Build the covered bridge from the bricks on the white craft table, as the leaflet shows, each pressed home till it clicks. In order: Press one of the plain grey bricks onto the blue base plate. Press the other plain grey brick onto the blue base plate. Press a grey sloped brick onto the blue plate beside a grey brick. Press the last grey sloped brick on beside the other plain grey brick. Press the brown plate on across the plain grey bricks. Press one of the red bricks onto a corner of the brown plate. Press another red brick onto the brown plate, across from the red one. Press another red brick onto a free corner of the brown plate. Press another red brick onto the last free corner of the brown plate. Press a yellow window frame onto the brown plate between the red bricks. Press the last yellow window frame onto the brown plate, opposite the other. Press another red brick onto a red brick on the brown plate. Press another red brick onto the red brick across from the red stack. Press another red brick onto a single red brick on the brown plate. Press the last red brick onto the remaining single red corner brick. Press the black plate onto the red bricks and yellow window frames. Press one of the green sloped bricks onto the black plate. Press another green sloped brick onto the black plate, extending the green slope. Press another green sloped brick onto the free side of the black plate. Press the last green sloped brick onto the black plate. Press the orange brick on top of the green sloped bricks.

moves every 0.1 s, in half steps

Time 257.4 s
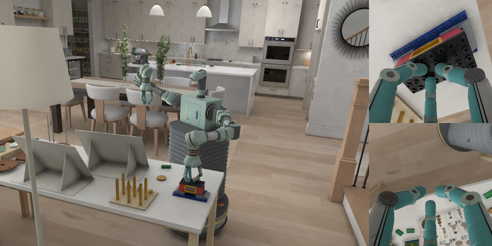C517 R434622771500600500542500409018t500483647i515508647m485508647e417592832 L516685593500600500595500470014t500517646i513493644m487493644e573626635

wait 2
L501498503i490505496m509505496
L501496503t500496499i496502499m504502499
Lt500501500i502499501m498498501
L502492504t500503501i504497502m495497502
L497480512500504500500i505497502
L490464527500514500500t500503501
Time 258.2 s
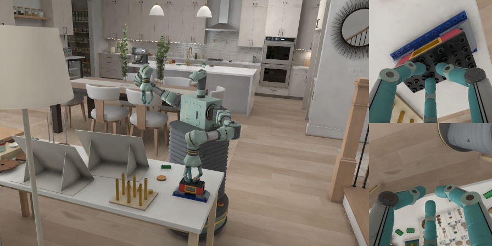C517 R434622771500600500542500409018t500483647i515508647m485508647e417592832 L516684594500600500595500470021t500519646i516491647m484491646e574625635

L472460560500538500500
L457466593500564500500
L448478616500586500500i500500499
L445486621500598500500t500499500
L447492617500604500500
